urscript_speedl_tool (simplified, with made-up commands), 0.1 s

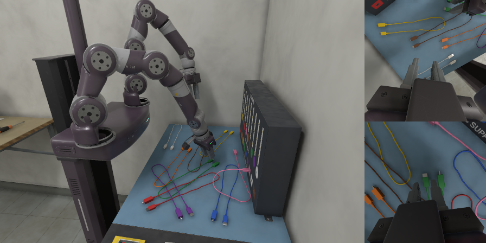R 111 517 801, 29 93 24, 64 0 -77, 26. L 54 306 1026, 15 97 -19, -79 1 -61, 30. Base. Camera 562, -1 40 92, 100 3 0

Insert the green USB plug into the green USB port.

right: speedl(in_tool([-0.024, 0.008, 0.063, -0.03, 0.03, 0.03]), a=5)
right: rq_move(185)
left: speedl(in_tool([0.000, 0.000, 0.000, 0.00, 0.00, 0.00]), a=5)
left: rq_move(173)
set_base([0.000, 0.000, 0.00])
